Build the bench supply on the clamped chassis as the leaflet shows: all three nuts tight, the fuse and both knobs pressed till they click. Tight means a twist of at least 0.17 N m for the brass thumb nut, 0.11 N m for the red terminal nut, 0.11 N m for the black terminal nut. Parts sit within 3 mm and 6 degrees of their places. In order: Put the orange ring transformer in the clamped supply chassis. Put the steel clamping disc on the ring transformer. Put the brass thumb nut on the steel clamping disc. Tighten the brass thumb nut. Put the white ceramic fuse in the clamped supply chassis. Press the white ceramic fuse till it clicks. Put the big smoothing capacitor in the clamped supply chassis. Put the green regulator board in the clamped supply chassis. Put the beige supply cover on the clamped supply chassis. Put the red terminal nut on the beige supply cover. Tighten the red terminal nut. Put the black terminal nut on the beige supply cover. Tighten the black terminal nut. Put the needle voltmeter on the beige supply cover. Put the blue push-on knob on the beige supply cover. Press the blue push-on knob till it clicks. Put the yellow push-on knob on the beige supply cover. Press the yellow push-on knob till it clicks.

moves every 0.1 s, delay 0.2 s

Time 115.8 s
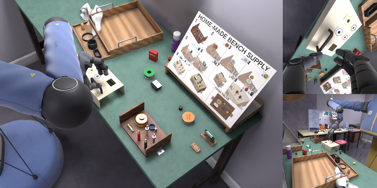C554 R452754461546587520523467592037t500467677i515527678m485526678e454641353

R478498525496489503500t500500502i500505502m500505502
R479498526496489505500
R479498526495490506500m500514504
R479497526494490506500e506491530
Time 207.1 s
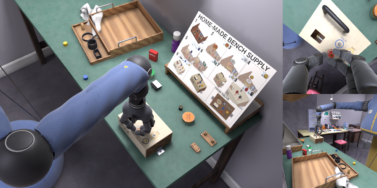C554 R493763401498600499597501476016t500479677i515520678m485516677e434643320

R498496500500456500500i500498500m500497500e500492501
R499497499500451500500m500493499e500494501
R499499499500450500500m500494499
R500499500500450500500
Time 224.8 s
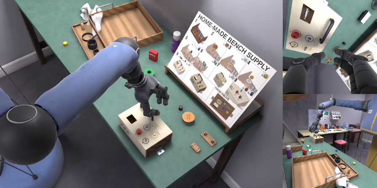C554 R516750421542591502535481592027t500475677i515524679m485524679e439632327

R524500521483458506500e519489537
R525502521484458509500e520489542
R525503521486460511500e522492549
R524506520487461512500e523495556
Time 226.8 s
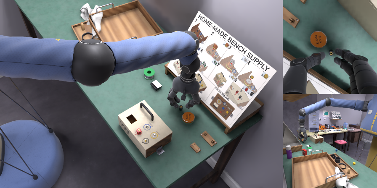C554 R543778442500600500405500530027t500475677i515524679m485524679e463643384

R498518503
R499511502
R499504500
R498500500
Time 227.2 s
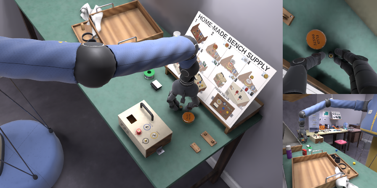C554 R543784442500600500404500529027t500475677i515524679m485524679e464647385

hold
hold
Rt500504500i500495500m500495500
Rt500505500i500494500
Rt500505500m500494500
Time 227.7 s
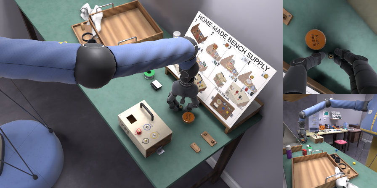C554 R543785442500600500404500529026t500475677i515523678m485523678e464647385

Rt500505500i500494500m500494500
Rt500505500i500494500m500494500
Rt500505500i500494500m500494500
Rt500505500i500494500m500494500
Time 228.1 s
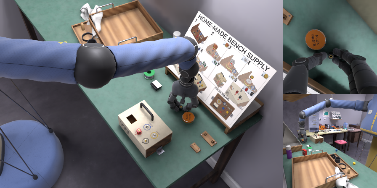C554 R543785442500600500404500529013t500481677i515517678m485517678e464647385

Rt500501500i500494500m500494500
Ri500494499m500499499
Rt500505498i500497498m500497498
Rt500509497i500496498m500495498
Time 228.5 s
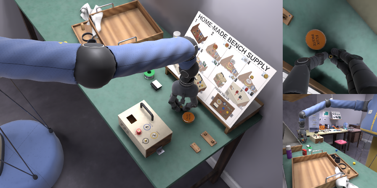C554 R543784442500600500404500529006t500483677i515512679m485512679e464647385

Rt500511496i500495497m500492497
Ri500494497
Ri500493497
hold
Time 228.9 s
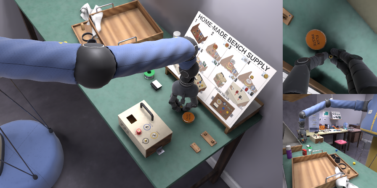C554 R543785442500600500404500529004t500485677i515511678m485512678e464647385

hold
R498491501
R498481501
R499467500
R499458500
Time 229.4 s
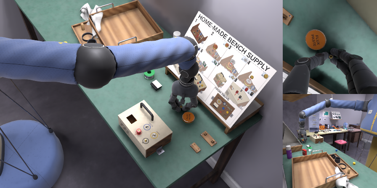C554 R543783442500600500404500529004t500485677i515511678m485512678e463645384

R497454499500497498500
R496454498501494495500
R491460491501487491500e489470468
R485468484500481486500
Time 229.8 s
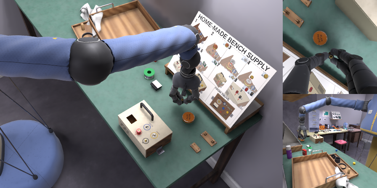C554 R543766442503600500404503527004t500485677i515511678m485512678e461634377

R478478478498476483500
R475485475496474482500
R473491473493471482500e476500442
R472494472490468483500e475505444
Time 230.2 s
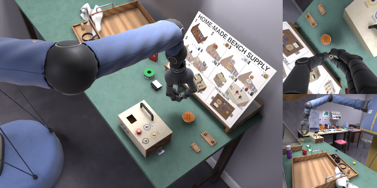C554 R537755435523597502403523497004t500485677i515511678m485512678e452622355

R471498468486464487500e476499454
R469498466482460491500e476490462
R470499466480460498500e479494468
R472499467480462505500e482511468
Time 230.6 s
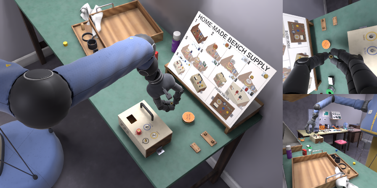C554 R526753422542590503424538448004t500485677i515511678m485512678e441620335

R476500469483466512500e486525470
R477501470486468516500e490531476
R478501472489471518500e494524485
R478501473492473519500
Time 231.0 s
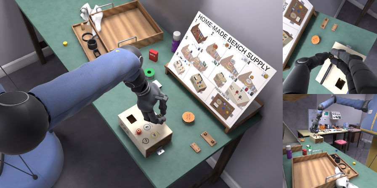C554 R514753408533594501462514409004t500485677i515511678m485512678e434627323

R480501476495477517500
R483502479497481515500
R485507482498486512500
R489510487499490509500
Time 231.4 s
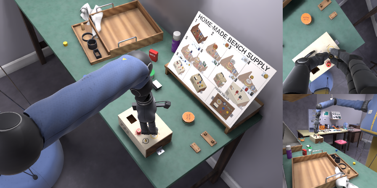C554 R505754397510600500497500400004t500485677i515511678m485512678e432629320

R493511493499495506500
R497510498
R499506500
R499501501
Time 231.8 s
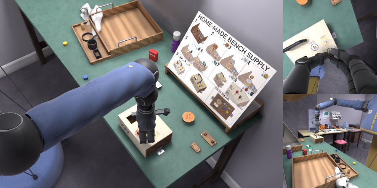C554 R501759392499600499510500400004t500485677i515511678m485512678e433631321

hold
hold
hold
R500500501
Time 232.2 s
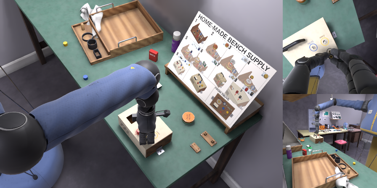C554 R501760392498600499509499400004t500485677i515511678m485512678e434631321

R500501502500499499500
R500502502500498499500
R499501501500495500500
R498500501500489500500
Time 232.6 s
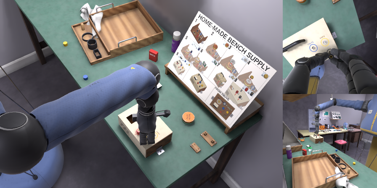C554 R501761392499600499511499401004t500485677i515511678m485512678e434631321

R498500501500482500500
R498500500500477500500e501497502
R498500500500475500500
R498500500500476500500
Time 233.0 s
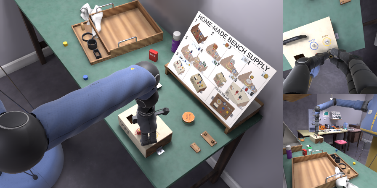C554 R501762392499600499530499404004t500485677i515511678m485512678e434631321

R498501500500478500500
R498501501501482500500
R498502501500487500500i500494498m500492497
R498503500500493500500
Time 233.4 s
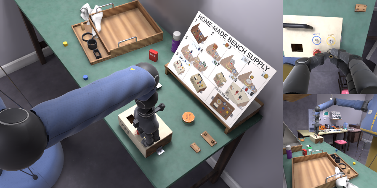C554 R501763392499600500562500421004t500485677i515511678m485512678e434629322

R499503501500497500500
R499502501
hold
hold
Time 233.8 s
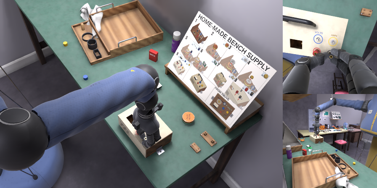C554 R501765392499600499567500426003t500486676i515511678m485511678e435630322

R500500500500521500500e501505500
R501500500500542500500
R501500500500551500500
R501500500500551500500e501511499
R501499500500551500500
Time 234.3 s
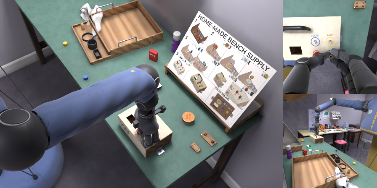C554 R501765392499600500535500406003t500485677i515511678m485511678e435633322

R501499500499550500500
R501500500499550500500
R501500500499551499500e500511498
R500499499499551499500
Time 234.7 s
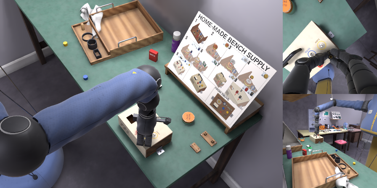C554 R502765392498600500465499406003t500485677i515510678m485511678e434636321

R500499499500550499500
R500500499500550500500e500510499
R500499499500551500500
R500499499499551500500
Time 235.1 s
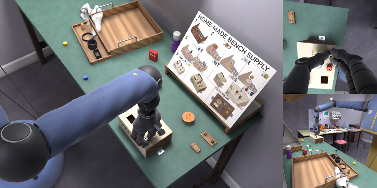C554 R502765392499600500412499453003t500485677i515511678m485511678e434640319

R499499499499550500500e500509499
R499499499499550500500
R499499499500550499500
R498499499500550499500e498508497
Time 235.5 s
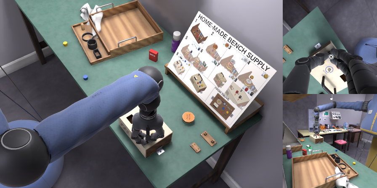C554 R502765391498600500401498515003t500486676i515511678m485512678e433642318

R498499500499550500500
R498499500499550500500
R498499501500550500500
R498499500500550499500e498508499
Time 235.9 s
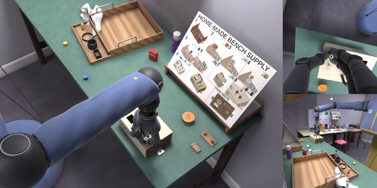C554 R502765390498600499443500582003t500486676i515511678m485512678e432646317

R498499500499549499500
R498499501499549500500
R499499501500550500500
R499499501500550500500
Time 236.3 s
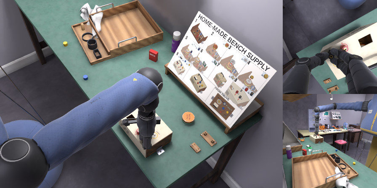C554 R501765390499600499511501599003t500486677i515511678m485511678e432649316

R499499502500550499500
R499499502500550499500
R499499502499550500500
R500499502500549500500e503500502
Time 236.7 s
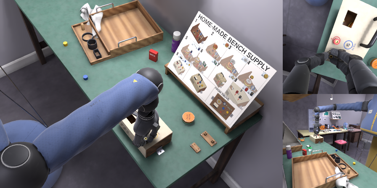C554 R501765391499600500574501567003t500485677i515511678m485511678e431653315

R500499502500549500500
R500498502500549499500
R500499501499548500500m500495498
R500499501500532500500e501503501
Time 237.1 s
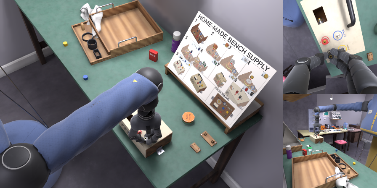C554 R501765391498600500600502501003t500485677i515510678m485510678e431654315

R500499501500513500500
hold
hold
R499498501t500506498i500498499m500497499
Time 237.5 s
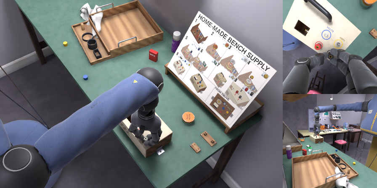C554 R501765392498600500594502465003t500484677i515510678m485510678e431655316

Rt500501500i500499500m500499500e500494500
R499496501500499499500t500499500i500501500m500501500
R499493501500497499500t500497500i500503500m500503500
R499491500500491500500t500496500i500504500m500504500e501493500
R499490500500482500500t500495499i500508499m500507499
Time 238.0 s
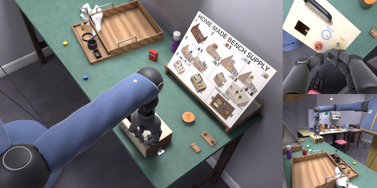C554 R501765391499600500594501466006t500483677i515511678m485512678e431653315

R498493500500469500500i500508500m500507500
R498496500500458500500t500499499i500506500m500505500
R499498499500452500500t500501500i500502500m500502500e501495502
R500499499500451500500
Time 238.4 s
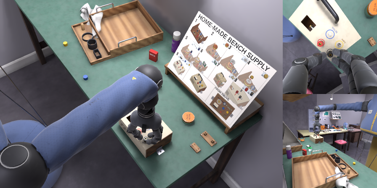C554 R501762391499600500600501491017t500478677i515518678m485518678e431651315

R500499500500451500500
R499499500500451500500
R500497500500451500500e501493501
R500498500500451500500
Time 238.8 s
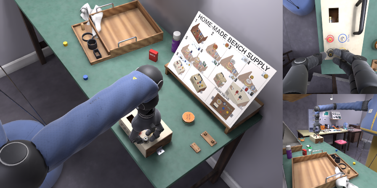C554 R501762391499600500581501558019t500479677i515520678m485520678e431649315

R500498500500451500500
R500497500500451500500e502494503
R500499500500451500500
R500498501500451500500
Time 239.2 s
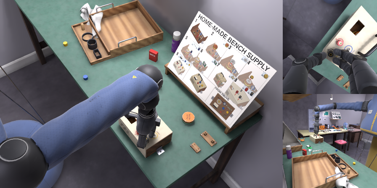C554 R501762390499600500523501597018t500479677i515520678m485520678e431646316

R500498501500450500500e502494503
R500498502500450500500
R500498502500451500500
R500499502500451500500e503495504
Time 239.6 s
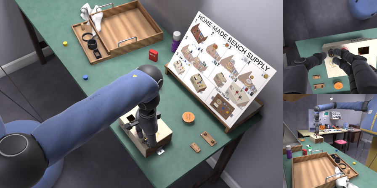C554 R502762390499600500445500583018t500479677i515520678m485520678e432642317

R500499502500451500500
R499498502500451500500
R498498502500451500500e501493502
R498498502501451500500
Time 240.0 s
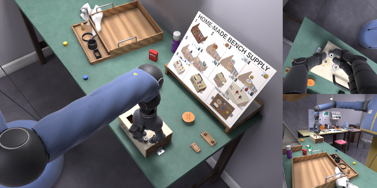C554 R503762391499600499404499527018t500479677i515520678m485520678e433640319

R499498503501451500500
R499498502500451500500e503493505
R498498502500451500500
R497498502500451500500
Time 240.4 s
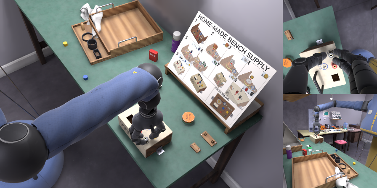C554 R502762392499600500406499465018t500479677i515520678m485520678e433637319

R497498502500451500500e502493504
R497498501500451500500
R497498501500451500500e501491503
R498498501501451500500
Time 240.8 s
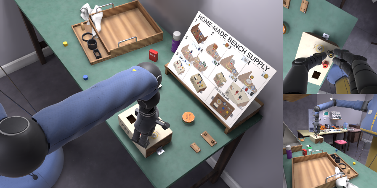C554 R502762392499600499453499412018t500479677i515520678m485520678e434633321

R498499501501451500500
R497502500500451500500e502495504
R497505500500452500500
R498504500500467500500
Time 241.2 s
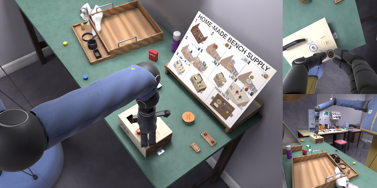C554 R501762392499600500523500403018t500479677i515520678m485520678e434630322

R499503500500486500500
hold
hold
hold
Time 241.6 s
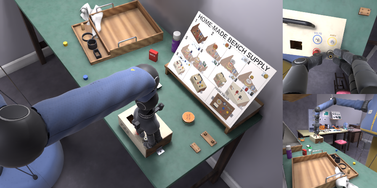C554 R501765392499600499565500424018t500479677i515520678m485520678e435628323

R498499502t500505500i500496500m500496500
R498499502500501501500
Rt500505500i500496500m500496500
R499498501500501500500t500505500i500496500m500496500
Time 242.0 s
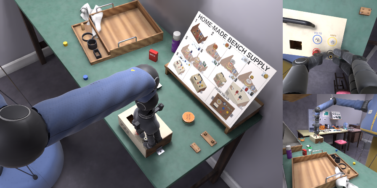C554 R501765392498600500565501424012t500482677i515517678m485517678e435628323

Rt500501500i500496500m500496500
R499498501500503500500i500496500m500499500
R499499501500509500500i500496500m500501500e501501501
R499499501500517500500i500495500
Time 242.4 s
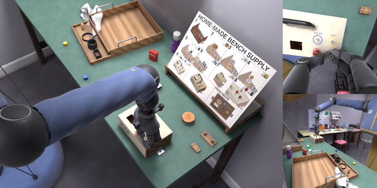C554 R501765392498600500563501422008t500484677i515514678m485515678e435628323

R500498501499530500500i500495500
R500499501499542500500i500495500
R500499501499548499500t500505498i500498499m500497499e500512497
R500498501499550499500t500508497i500497498m500494498
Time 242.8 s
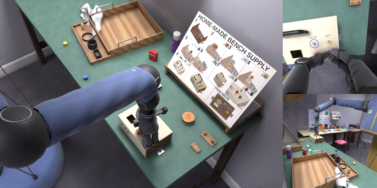C554 R501765392498600500526500404007t500484677i515510679m485516678e435631323

R499499501499551500500t500510496i500496497m500492497
R500498500500551500500e500510498
R499498500500551500500m500492497
R499498500499551499500
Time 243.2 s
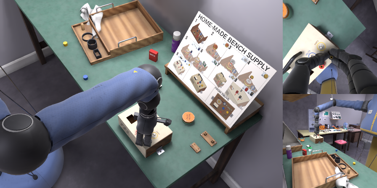C554 R502765392498600500455499411003t500486676i515508677m485515678e435635322

R499498500499550500500
R499498500499549500500m500493498e500510498
R499498500499549500500
R499498501499549499500
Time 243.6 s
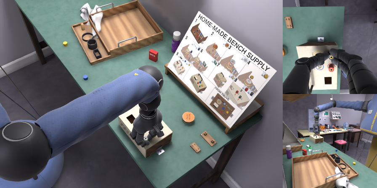C554 R502765391498600500407498464003t500486676i515508677m485515678e434639320

R498498501499549499500e500509499
R498498501500549500500
R498498501500549500500
R498498501500550500500e499508498
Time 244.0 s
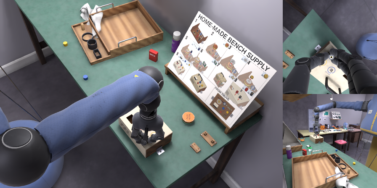C554 R502765391498600499404499526003t500486676i515508677m485514678e434641319

R499498501499549499500
R499498502499549499500
R499498502499549500500
R499498502500549500500e499507498
